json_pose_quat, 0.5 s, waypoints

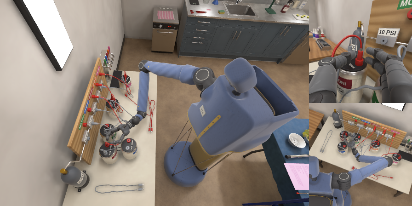R 785 -183 240, 88 47 3, 47 -88 6, 27, tips 0 -25 177, 15 24 178, -15 24 178. Base. Camera 657 349 1460, -21 -53 -82, -95 29 6
{"arm": {"position": [0.785, -0.183, 0.240], "rotation": [0.151, -0.670, -0.190, -0.701], "gripper": 0.027, "thumb": [0.000, -0.025, 0.177], "index": [0.015, 0.024, 0.178], "middle": [-0.015, 0.024, 0.178]}, "base": [0.000, 0.000, 0.000]}

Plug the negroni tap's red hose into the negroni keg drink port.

{"arm": {"position": [0.743, -0.206, 0.250], "index": [0.015, 0.024, 0.179]}}
